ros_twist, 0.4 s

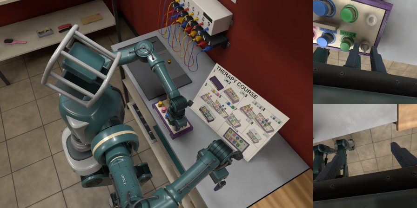R 321 -453 1049, 0 0 -100, 0 -100 0, 110. L 372 -138 865, 0 0 -100, 2 -100 0, 25. Base. Camera 20 -622 1937, 25 50 -83, 89 -45 0

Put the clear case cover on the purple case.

right_twist: {linear: {x: 0.000, y: 0.000, z: 0.000}, angular: {x: 0.00, y: 0.00, z: 0.00}}
right_gripper: {position: 0.110}
left_twist: {linear: {x: 0.042, y: 0.093, z: 0.127}, angular: {x: 0.00, y: 0.00, z: 0.00}}
left_gripper: {position: 0.037}
cmd_vel: {linear: {x: 0.000, y: 0.000}, angular: {z: 0.000}}
